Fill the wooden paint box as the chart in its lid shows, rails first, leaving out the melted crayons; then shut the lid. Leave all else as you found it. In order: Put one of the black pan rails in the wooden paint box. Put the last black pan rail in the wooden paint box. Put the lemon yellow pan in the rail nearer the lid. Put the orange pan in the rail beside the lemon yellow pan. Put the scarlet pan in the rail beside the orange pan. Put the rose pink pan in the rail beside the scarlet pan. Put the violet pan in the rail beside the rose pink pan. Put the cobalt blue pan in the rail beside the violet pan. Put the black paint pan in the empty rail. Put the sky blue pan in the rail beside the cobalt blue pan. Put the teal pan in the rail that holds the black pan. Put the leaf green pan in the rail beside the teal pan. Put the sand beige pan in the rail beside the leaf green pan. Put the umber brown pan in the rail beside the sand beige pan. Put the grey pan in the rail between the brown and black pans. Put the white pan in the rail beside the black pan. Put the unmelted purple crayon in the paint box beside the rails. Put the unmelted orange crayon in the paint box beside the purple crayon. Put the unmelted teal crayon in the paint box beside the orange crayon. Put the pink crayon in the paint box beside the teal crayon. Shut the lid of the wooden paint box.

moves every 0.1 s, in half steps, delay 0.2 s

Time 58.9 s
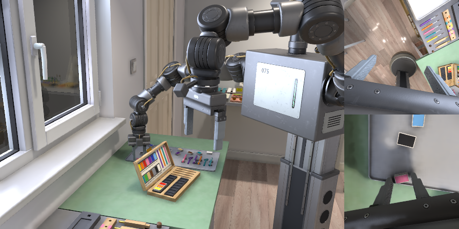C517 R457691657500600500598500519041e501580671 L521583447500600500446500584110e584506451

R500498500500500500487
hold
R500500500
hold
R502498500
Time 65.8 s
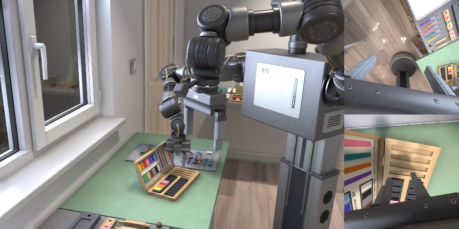C517 R509679614500600500600500498041e498583667 L521583447500600500446500584110e584506451

R537500587500460500500
R527500591500460500500
R515498594500460500500
R503498594500460500500
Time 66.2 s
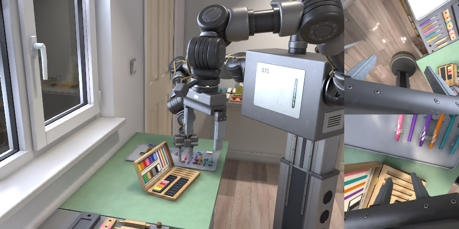C517 R517680632500600500597500526041e510575681 L521583447500600500446500584110e584506451

R491500594500458500500
R483500595500458500500
R475500591500460500500e541460527
R469500589500460500500
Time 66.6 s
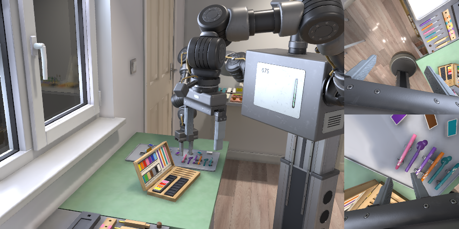C517 R518680651500600500586500552041e520563691 L521583447500600500446500584110e584506451

R467504587500460500500
R469508583500462500500
R474520569500468500500
R480530553500476500500
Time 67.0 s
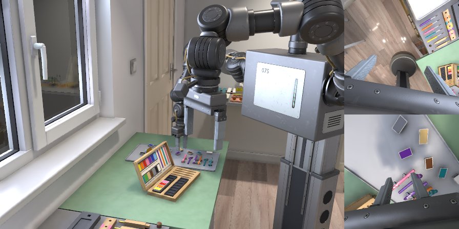C517 R512680669500600500568500573041e527556695 L521583447500600500446500584110e584506451

R489530528500486500500
R494524512
R500514502
hold
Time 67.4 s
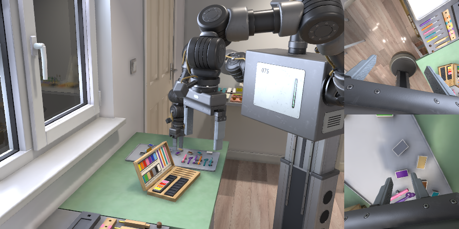C517 R508685678500600500557500582041e526557694 L521583447500600500446500584110e584506451

hold
hold
hold
R500512500
R500524500
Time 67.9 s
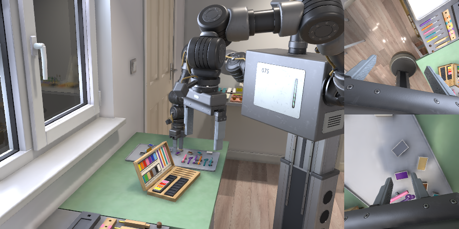C517 R508687679500600500557500582041e525558694 L521583447500600500446500584110e584506451

R500526498
R500518498
hold
R502502500
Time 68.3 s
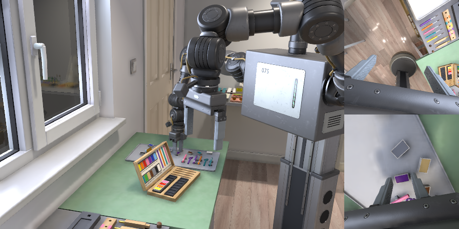C517 R508691679500600500557500582041e523561692 L521583447500600500446500584110e584506451

hold
R500500500500500500487
hold
hold
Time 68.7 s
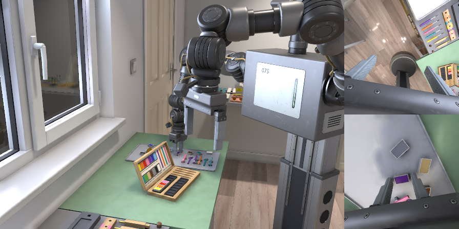C517 R508691679500600500557500582041e523562692 L521583447500600500446500584110e584506451

hold
R500494500
R500484500
R504466494500504500500
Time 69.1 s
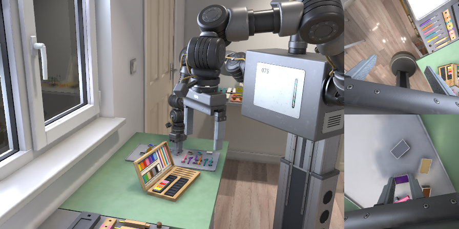C517 R508691679500600500557500582030e523562692 L521583447500600500446500584110e584506451

R507448482500508500500
R515444461500518502500
R524458437500530500500
R531476419500538500500
